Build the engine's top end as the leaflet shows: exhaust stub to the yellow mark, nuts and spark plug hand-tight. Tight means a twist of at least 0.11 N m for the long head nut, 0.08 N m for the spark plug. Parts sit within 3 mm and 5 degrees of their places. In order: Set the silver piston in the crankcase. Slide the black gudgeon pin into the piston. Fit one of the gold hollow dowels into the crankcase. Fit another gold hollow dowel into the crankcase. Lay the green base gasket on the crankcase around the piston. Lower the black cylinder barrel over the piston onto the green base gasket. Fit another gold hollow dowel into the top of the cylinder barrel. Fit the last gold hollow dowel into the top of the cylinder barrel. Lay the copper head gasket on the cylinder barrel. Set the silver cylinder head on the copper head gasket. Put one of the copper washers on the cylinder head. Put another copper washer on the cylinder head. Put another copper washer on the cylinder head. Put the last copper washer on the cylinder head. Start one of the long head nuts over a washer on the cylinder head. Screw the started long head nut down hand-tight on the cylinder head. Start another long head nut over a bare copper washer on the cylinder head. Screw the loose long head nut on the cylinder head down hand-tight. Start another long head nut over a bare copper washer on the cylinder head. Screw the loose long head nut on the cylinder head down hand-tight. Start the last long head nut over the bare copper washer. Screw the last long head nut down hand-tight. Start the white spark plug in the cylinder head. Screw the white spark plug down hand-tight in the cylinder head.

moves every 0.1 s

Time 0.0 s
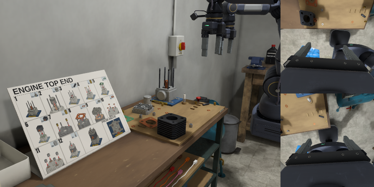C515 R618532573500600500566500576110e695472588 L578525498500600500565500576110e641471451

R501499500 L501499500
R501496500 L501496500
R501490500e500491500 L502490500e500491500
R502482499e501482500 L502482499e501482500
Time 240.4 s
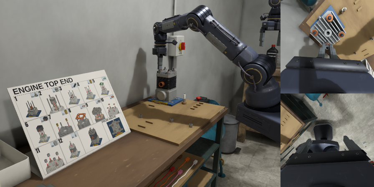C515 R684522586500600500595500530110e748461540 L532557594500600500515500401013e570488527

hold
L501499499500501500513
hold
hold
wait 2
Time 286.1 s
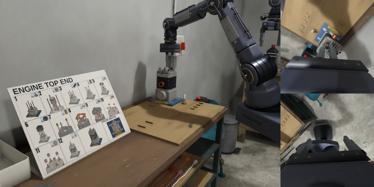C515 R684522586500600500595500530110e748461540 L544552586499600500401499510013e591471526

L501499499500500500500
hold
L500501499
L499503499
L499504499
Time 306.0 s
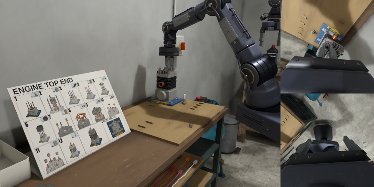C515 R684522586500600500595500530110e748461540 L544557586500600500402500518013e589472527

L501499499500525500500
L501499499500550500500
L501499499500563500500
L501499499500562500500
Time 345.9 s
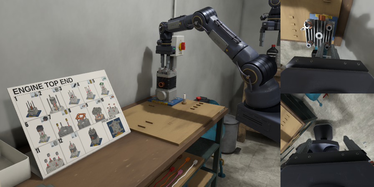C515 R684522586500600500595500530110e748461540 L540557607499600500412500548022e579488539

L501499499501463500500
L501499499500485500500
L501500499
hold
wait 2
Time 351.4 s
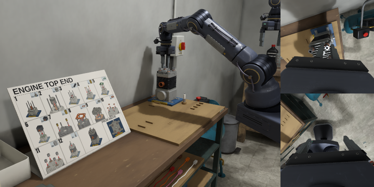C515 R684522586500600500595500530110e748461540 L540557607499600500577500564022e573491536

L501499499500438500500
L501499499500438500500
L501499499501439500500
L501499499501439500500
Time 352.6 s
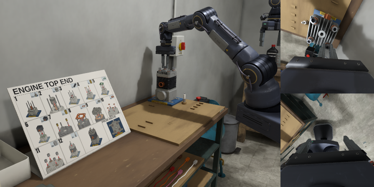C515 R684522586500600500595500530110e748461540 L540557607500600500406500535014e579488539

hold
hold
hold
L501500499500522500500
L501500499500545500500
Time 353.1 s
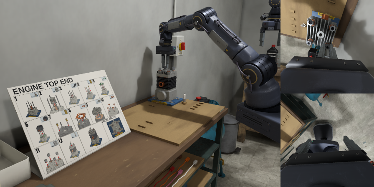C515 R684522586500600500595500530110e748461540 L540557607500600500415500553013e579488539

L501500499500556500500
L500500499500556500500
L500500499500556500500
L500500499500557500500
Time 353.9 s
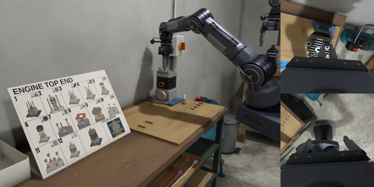C515 R684522586500600500595500530110e748461540 L540557607500600500556500583013e574490536

L500499500500556500500
L500499500499557500500
L501499500500556500500
L501499500500557500500e492507498
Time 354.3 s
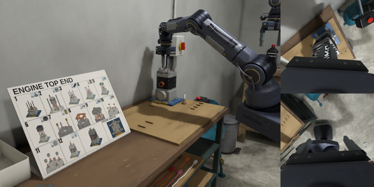C515 R684522586500600500595500530110e748461540 L540557606500600500599500517013e572492535

L501499500500557500500
L501499500500555500500
L501499501500543500500
L501499501500533500500
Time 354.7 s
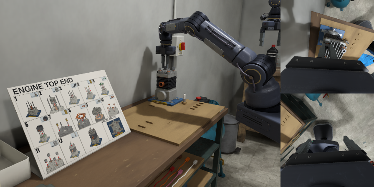C515 R684522586500600500595500530110e748461540 L540557606500600500587500450013e569494534

L501499500500526500500
L501499500500525500500
L501499500500524500500
L501499500500524500500
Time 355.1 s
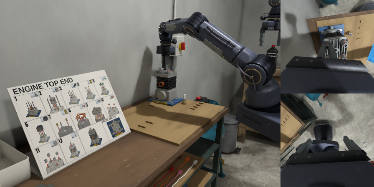C515 R684522586500600500595500530110e748461540 L540557607499600500564500423013e568495533

L502499500500524500500
L502499500500524500500
L502499500500525500500
L502499500500524500500e496506500
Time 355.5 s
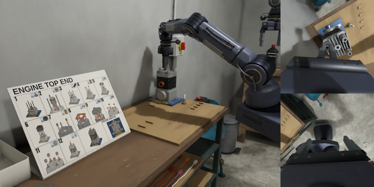C515 R684522586500600500595500530110e748461540 L540557607499600500534500406013e568495533

L502499500500518500500
L502499500500512500500
L501499499500497500500
hold
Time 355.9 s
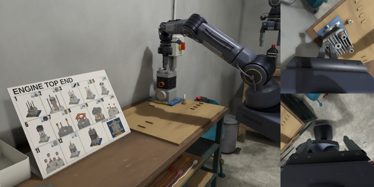C515 R684522586500600500595500530110e748461540 L540557607499600500526500403013e567496533

hold
hold
hold
L501499499500508500500
L501499499500518500500
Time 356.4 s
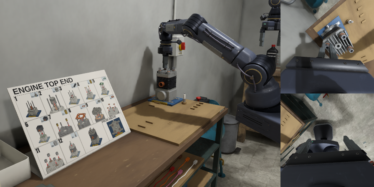C515 R684522586500600500595500530110e748461540 L540557607499600500520500402013e567496533

L501499499500524500500
L501499499500523500500
L501499499500515500500
hold
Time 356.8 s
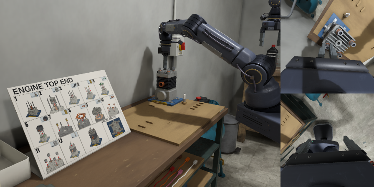C515 R684522586500600500595500530110e748461540 L540557607499600500496500400014e566497532

hold
L501499499500501500512
hold
hold
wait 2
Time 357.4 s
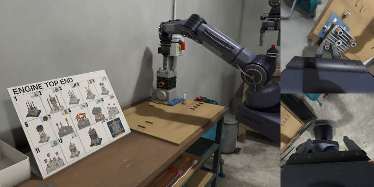C515 R684522586500600500595500530110e748461540 L540557607499600500495500400026e566497532

hold
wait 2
L502486498
L503473497500499500503
L509467492500492500500
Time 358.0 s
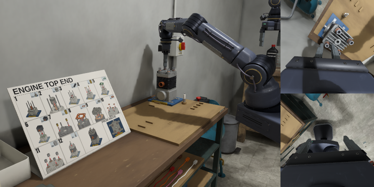C515 R684522586500600500595500530110e748461540 L540552606499600500495500400026e567495532

L514472487500483500500
L519480481500471501500
L523489478500462500500
L525498476501457500500
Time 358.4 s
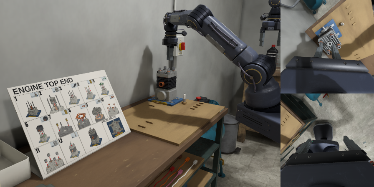C515 R684522586500600500595500530110e748461540 L548544600499600500532500405029e571486525

L526504476501456500500e509479474
L524511477500457500500
L521517480500457499500
L517521484500456499500
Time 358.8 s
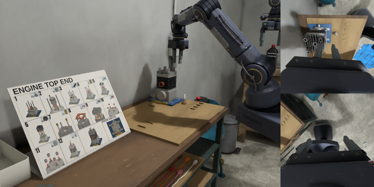C515 R684522586500600500595500530110e748461540 L557549591499600500581501441029e575478515

L514523487501456500500
L512527488500456500500
L511530489500457500500
L510533491500457500500
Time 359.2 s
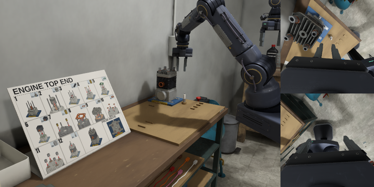C515 R684522586500600500595500530110e748461540 L562560586499600500600501500029e578475514

L509533491501457500500
L509532491501456500500
L508530492501456500500e499503507
L507528493500460500500
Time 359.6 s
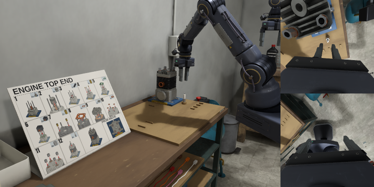C515 R684522586500600500595500530110e748461540 L566573583499600500582501557029e579475516

L506527493500465500500
L505525495501480500500
L504523496501492500500
L503514497
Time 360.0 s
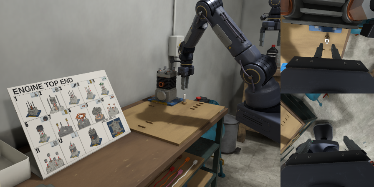C515 R684522586500600500595500530110e748461540 L567584581499600500559500581029e578477520

hold
hold
hold
L500509499
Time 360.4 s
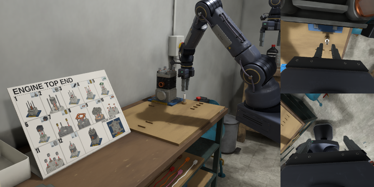C515 R684522586500600500595500530110e748461540 L568586581499600500559500581029e578478521

L500519500
L500525499
L500525499
L501523499500500500500
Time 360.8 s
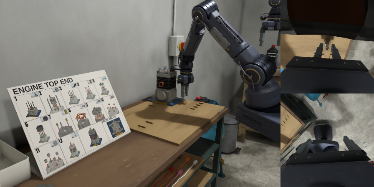C515 R684522586500600500595500530110e748461540 L568596581500600500559500581029e575482525

L501520499
L500511499
hold
L501499500
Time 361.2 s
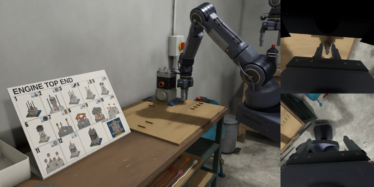C515 R684522586500600500595500530110e748461540 L567601581500600500559500581029e574484528

L501499500500500500471
hold
hold
hold
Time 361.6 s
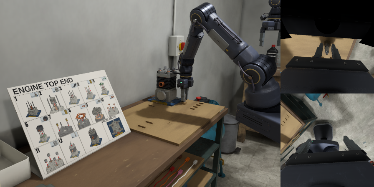C515 R684522586500600500595500530110e748461540 L568601581500600500559500581026e574485528

hold
hold
hold
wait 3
L501486499
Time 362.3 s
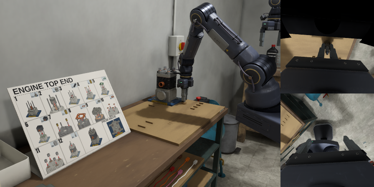C515 R684522586500600500595500530110e748461540 L568600581500600500559500581015e574485528

L500472499500499500500
L499460500500489500500
L498455501500476500500
L497450502500465500500e514481483
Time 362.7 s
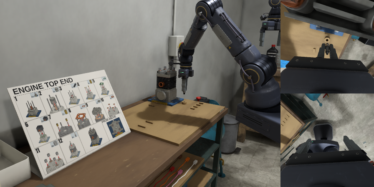C515 R684522586500600500595500530110e748461540 L567584582500600500540500592015e579478522

L496449502500460500500e514483484
L496449502500457500500e515485486
L496450503500456500500
L494452504500455500500
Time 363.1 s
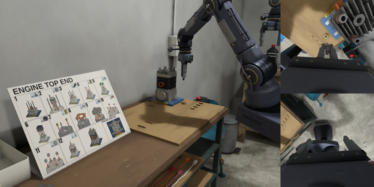C515 R684522586500600500595500530110e748461540 L565563583500600500479500598015e585471516

L492457505500456500500
L488463507500456500500
L482468510500456501500
L474477515500456501500
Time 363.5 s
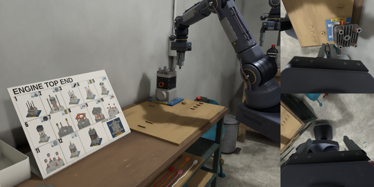C515 R684522586500600500595500530110e748461540 L559548587500600500426500567015e588469516

L467486520500456500500
L464496522500456500500
L465503521500459501500
L476512514500474501500
